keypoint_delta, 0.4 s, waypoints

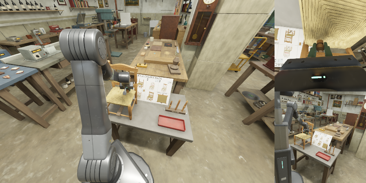R -89 560 638, -1 90 43, -100 0 -2, 25. Base. Head -43 42. Camera 816, 0 67 74, 100 0 0

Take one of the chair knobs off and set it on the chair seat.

R498527499477499501526499502 B500500500
